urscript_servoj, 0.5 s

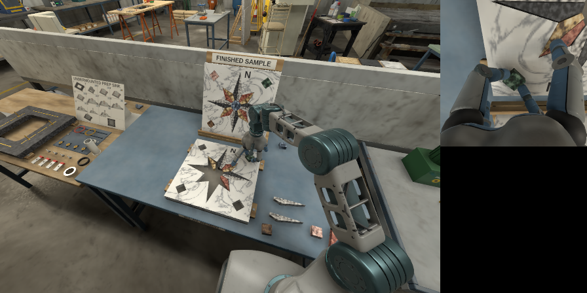R joints 41 -81 46 66 0 66 -6, 570 207 50, 2 2 -100, 70 71 2, 30, tips 0 -23 157, 97 0 156, 0 26 157, -97 0 156. Torso joints 561. Base. Camera 16 187 693, 65 21 -73, 30 -95 0
servoj([0.7240, -1.4095, 0.8061, 1.1583, -0.0069, 1.1537, -0.1029])
rq_move(208)
set_thumb([0.000, -0.023, 0.157])
set_index([0.097, 0.000, 0.156])
set_middle([0.000, 0.026, 0.157])
set_ring([-0.097, 0.000, 0.156])
set_torso([0.561])
set_base([0.000, 0.000, 0.0000])

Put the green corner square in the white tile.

servoj([0.7192, -1.4046, 0.7930, 1.1557, -0.0070, 1.1693, -0.1028])
rq_move(176)
set_thumb([0.000, -0.037, 0.157])
set_index([0.105, 0.000, 0.152])
set_middle([0.000, 0.038, 0.157])
set_ring([-0.105, 0.000, 0.152])
set_base([0.000, 0.000, -0.0004])
